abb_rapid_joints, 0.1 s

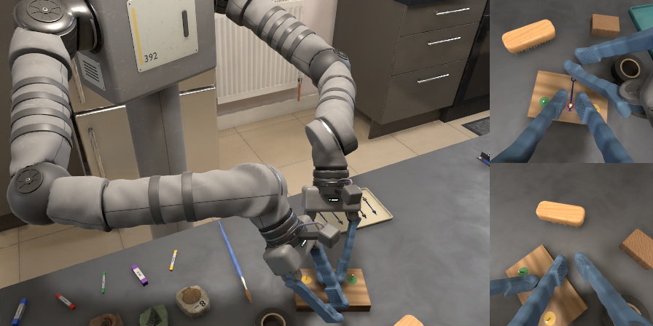R joints 62 33 -68 88 -157 74 18, 718 -146 38, 60 16 -79, 25 -97 0, 14. L joints 66 10 -72 75 -146 73 -4, 672 -95 38, 41 -41 -82, -71 -70 0, 14. Camera 904 -542 650, -57 57 -60, 71 71 0
T_ROB_R: MoveAbsJ [61.6,33.2,-68.0,87.5,-157.1,74.1,18.2], vmax, fine, tool0;
T_ROB_R: g_MoveTo 13.8;
T_ROB_L: MoveAbsJ [65.6,10.3,-71.9,74.7,-146.0,72.6,-4.5], vmax, fine, tool0;
T_ROB_L: g_MoveTo 13.7;

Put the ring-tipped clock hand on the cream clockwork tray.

T_ROB_R: MoveAbsJ [61.4,33.2,-68.1,87.4,-157.1,74.1,18.2], vmax, fine, tool0;
T_ROB_R: g_MoveTo 14.3;
T_ROB_L: MoveAbsJ [65.6,10.3,-71.9,74.6,-146.0,72.6,-4.5], vmax, fine, tool0;
T_ROB_L: g_MoveTo 14.0;
